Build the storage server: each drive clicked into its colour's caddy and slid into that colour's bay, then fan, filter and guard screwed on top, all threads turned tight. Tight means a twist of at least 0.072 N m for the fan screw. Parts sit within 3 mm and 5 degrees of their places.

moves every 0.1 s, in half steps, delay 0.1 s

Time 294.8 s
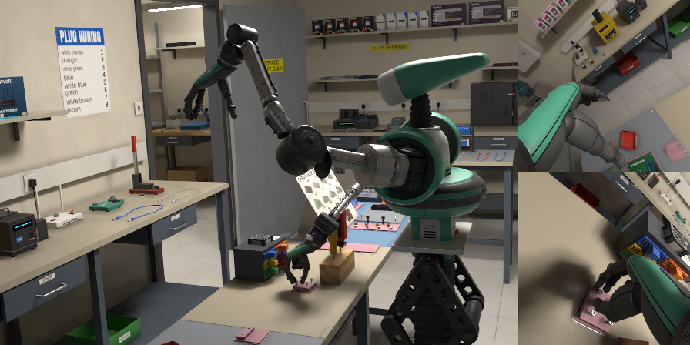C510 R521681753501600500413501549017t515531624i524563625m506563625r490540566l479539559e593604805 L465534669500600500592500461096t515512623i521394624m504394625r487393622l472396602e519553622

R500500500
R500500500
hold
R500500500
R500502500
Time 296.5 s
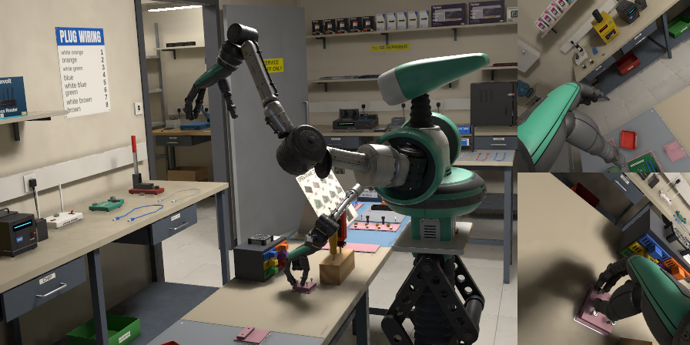C510 R521681753500600500413500549016t515532625i524562625m506562625r490540566l479539559e593604805 L465534669500600500592500461096t515512623i521394624m504394625r487393622l472396602e519553622

R500494500t500506500i500495500m500496500
Rt500505500i500495500m500496500
Rt500505500i500495500m500496500
Rt500505500i500494500m500496501
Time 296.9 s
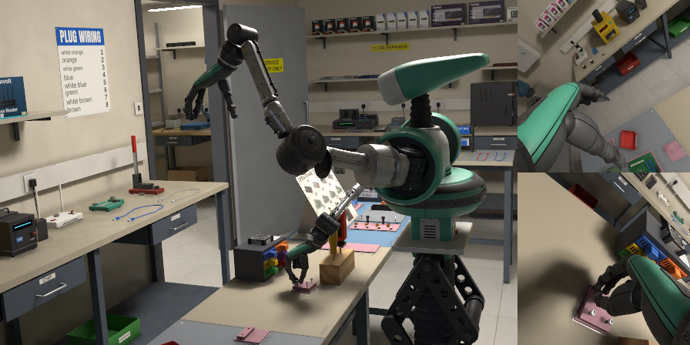C510 R521680753499600500413499549003t515539625i524556626m506557625r490540566l479539559e593604806 L465534669500600500592500461096t515512623i521394624m504394625r487393622l472396602e519553622

Rt500503499i499498499m501500500
Rt500505498m500499499r500500499l500500499
Rt500504498r500500498l500500498
Rm500499499
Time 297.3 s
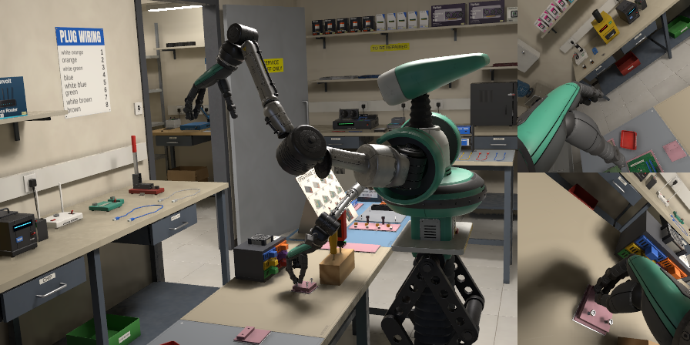C510 R521680753499600500413499549000t515541625i524554625m506557626r490540565l479539559e593604806 L465534669500600500592500461096t515512623i521394624m504394625r487393622l472396602e519553622

Rr500500498
hold
hold
R500494500
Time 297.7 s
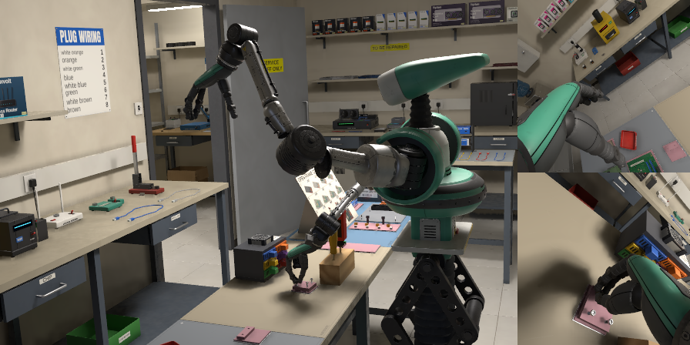C510 R521680753499600500413499549000t515541624i524555625m506558625r491540563l479539557e593604806 L465534669500600500592500461096t515512623i521394624m504394625r487393622l472396602e519553622

R500486500
R500470502
R497452503
R487430511
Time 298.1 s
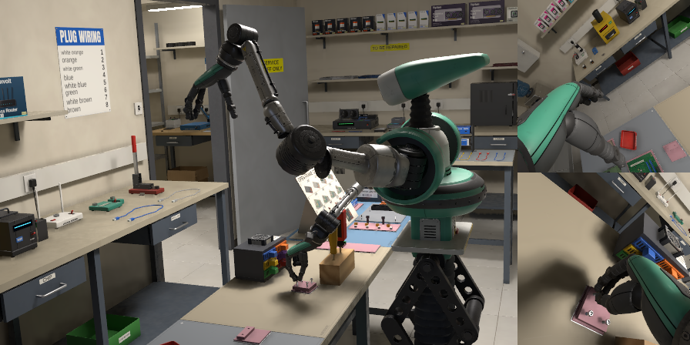C510 R521675754499600500413499549000t515541624i524555625m506558625r491540563l479539557e594602807 L465534669500600500592500461096t515512623i521394624m504394625r487393622l472396602e519553622

R477414521e496458518
R467398529e495448519
R461390536e496446518
R448398547e495450513
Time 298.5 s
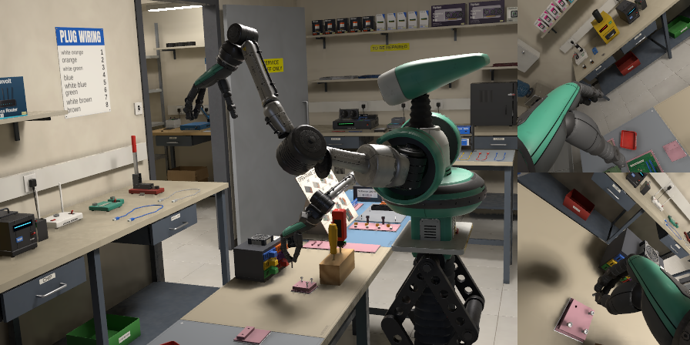C510 R515656758499600501413499549000t515541624i524555625m506558625r491540563l479539557e593592811 L466534669500600500592500461096t515512623i521394624m504394625r487393622l472396602e519553622

R437418559
R427452567498498500500
R424482569
R432496562
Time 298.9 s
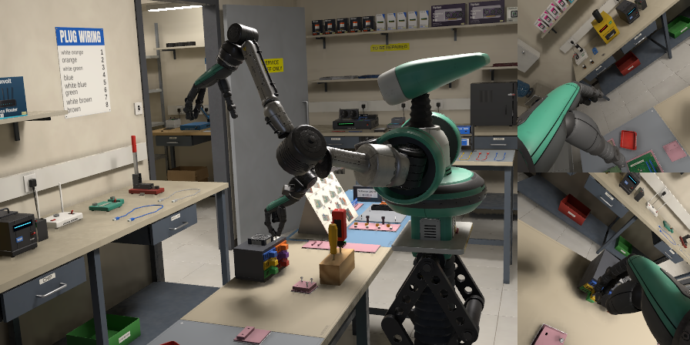C510 R502643771500600500413500548000t515541624i524555625m506558625r491540563l479539557e591587811 L466534669500600500592500461096t515512623i521394624m504394625r487393622l472396602e519553622

R443500552
R456500541e483492492
R468500530
R484500517
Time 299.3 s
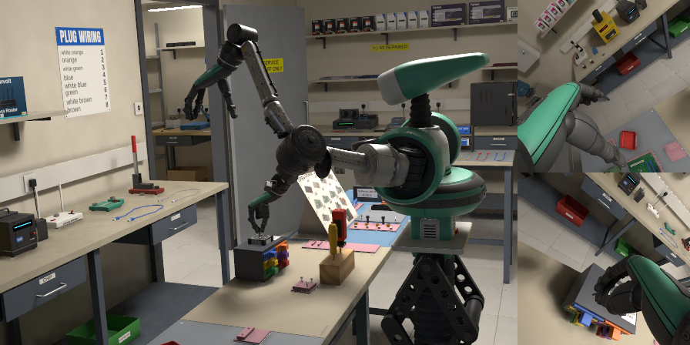C510 R490642781500600500412500548000t515541624i524555625m506558625r491540563l479539557e588586809 L465534669500600500592500461096t515512623i521394624m504394625r487393622l472396602e519553622

R495500505
hold
hold
hold
hold
